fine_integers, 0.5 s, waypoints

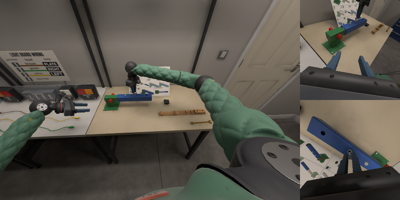R 827 -174 166, 1 0 -100, -51 86 0, 13. L 751 183 181, 23 -82 -52, -96 -26 0, 55. Camera 142 -31 676, 69 -29 -66, -39 -92 0
82707,-17375,16644,-8232,30248,46,1305,75097,18259,18086,18468,-14091,10329,5478

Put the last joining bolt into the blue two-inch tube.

82686,-17542,16456,-8505,30201,29,49,75077,18226,18109,18455,-14092,10322,5478
